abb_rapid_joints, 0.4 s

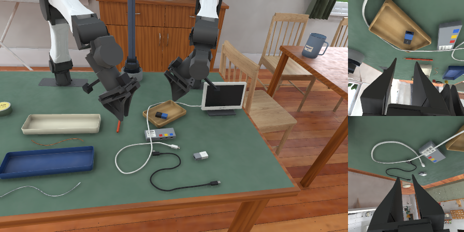R joints 33 26 77 45 74 -24, 450 -14 119, 28 50 -82, -87 49 0, 24. L joints 14 7 100 77 55 -97, 326 170 112, -21 -53 -82, 94 -35 -1, 36. Camera 1010 39 558, -78 15 -61, 11 99 9
T_ROB_R: MoveAbsJ [32.7,26.3,76.5,45.4,74.1,-23.6], vmax, fine, tool0;
T_ROB_R: g_MoveTo 23.7;
T_ROB_L: MoveAbsJ [14.3,7.1,100.4,77.2,55.5,-97.2], vmax, fine, tool0;
T_ROB_L: g_MoveTo 35.7;

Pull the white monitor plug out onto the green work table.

Stop;
